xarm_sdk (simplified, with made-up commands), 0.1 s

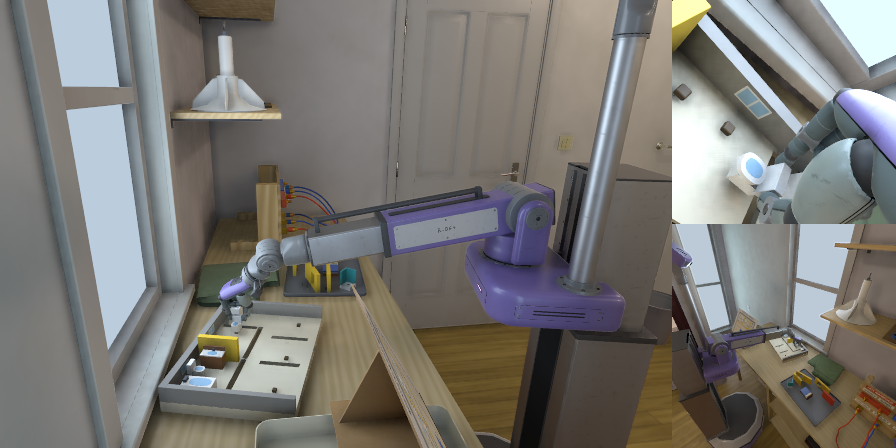R 780 69 873, -2 -23 -97, 100 -4 -1, 6, tips 15 28 122, 15 65 122, 6 34 79, -8 30 71, -17 31 64. Base. Camera 424 1068 1471, 8 -95 -30, -100 -9 1
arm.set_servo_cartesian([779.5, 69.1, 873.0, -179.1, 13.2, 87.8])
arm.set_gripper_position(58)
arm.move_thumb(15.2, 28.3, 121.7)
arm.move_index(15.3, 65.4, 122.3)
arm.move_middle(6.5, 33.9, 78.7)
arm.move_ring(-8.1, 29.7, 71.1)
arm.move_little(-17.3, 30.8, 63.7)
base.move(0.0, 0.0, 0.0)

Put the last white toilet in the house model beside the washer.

arm.set_servo_cartesian([779.7, 68.8, 868.9, -179.1, 13.2, 87.8])
arm.set_gripper_position(0)
arm.move_thumb(15.4, 32.4, 120.8)
arm.move_index(15.2, 62.3, 121.6)
arm.move_middle(6.4, 33.7, 78.3)
arm.move_ring(-8.3, 29.5, 70.0)
arm.move_little(-17.1, 30.8, 64.9)
base.move(0.0, -0.2, 0.0)
